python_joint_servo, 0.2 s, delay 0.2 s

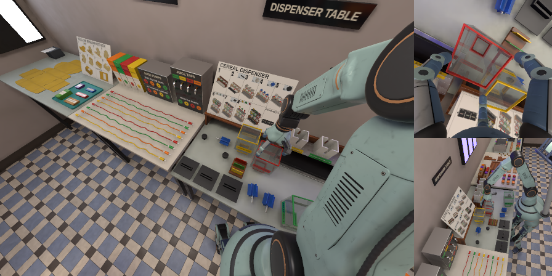R joints 17 14 121 3 38 -77, 372 -117 159, 0 -1 -100, 53 85 -1, 124, tips 0 -69 147, 61 35 147, -61 35 147. Torso joints 280. Base. Camera 45 205 721, 58 -4 -81, -7 -100 0
arm.servo_j([0.293, 0.247, 2.109, 0.048, 0.662, -1.343])
arm.gripper.move(0.124)
arm.move_thumb(0.000, -0.069, 0.147)
arm.move_index(0.061, 0.035, 0.147)
arm.move_middle(-0.061, 0.035, 0.147)
torso.move(0.280)
base.move(0.000, 0.000, 0.000)

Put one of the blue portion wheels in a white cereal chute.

arm.servo_j([0.216, 0.251, 2.043, 0.056, 0.715, -1.171])
arm.gripper.move(0.097)
arm.move_thumb(0.000, -0.060, 0.147)
arm.move_index(0.047, 0.028, 0.147)
arm.move_middle(-0.046, 0.027, 0.147)
